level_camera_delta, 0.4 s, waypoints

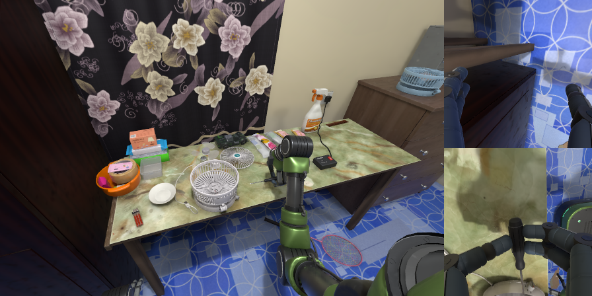R 216 580 540, 0 100 0, 25 0 -97, 11, tips 0 -14 127, 12 13 130, -12 13 130. L -318 915 214, -14 87 48, 23 50 -83, 126, tips 0 75 145, 12 -74 147, -12 -74 147. Camera 1354, 0 61 80, 100 0 0

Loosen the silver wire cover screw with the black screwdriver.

R511422502499508476489t500514492i500488494m500488494 L500500500
